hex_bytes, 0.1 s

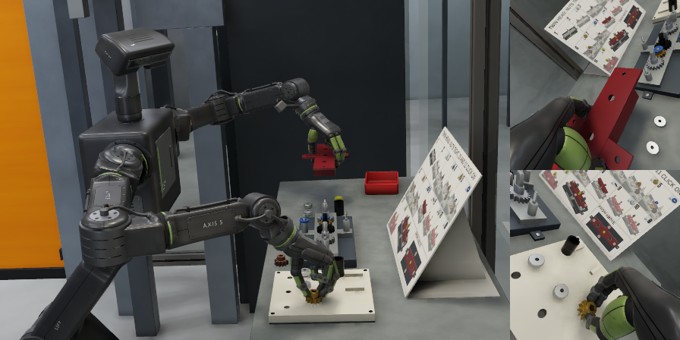R 74 658 1346, 1 100 0, 97 -1 26, 15, tips 15 32 123, 24 62 125, 6 62 125, -10 41 58, -21 40 53. L 162 570 1999, -1 100 0, -78 -1 62, 62, tips 15 -10 124, 24 -92 125, 7 -82 125, -10 -43 56, -22 -42 51. Base. Camera 703, -2 28 96, 100 7 0

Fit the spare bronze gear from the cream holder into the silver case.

7FE80177480080081DFE2800800800800800800800800800800800800800800800800800800800800800822800800800800800800800800800800800800800800800800800800
